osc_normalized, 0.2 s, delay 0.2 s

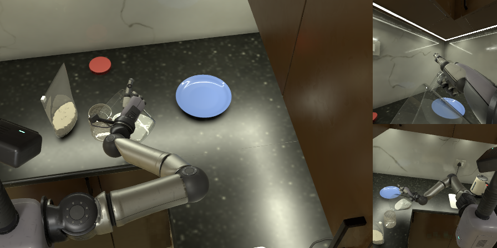R 522 -322 226, 91 3 -40, 27 -79 55, 0, tips 55 80 67, 19 36 50, 5 38 48, -10 38 47. Camera -543 -299 1490, 59 -11 -80, -17 -99 1

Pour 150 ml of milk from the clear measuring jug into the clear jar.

[0.014, 0.019, 0.016, -0.046, 0.032, 0.003, 1.00, 0.000, 0.000, 0.000, 0.000, 0.000, 0.000, 0.000, 0.000, 0.000, 0.000, 0.000, 0.000]
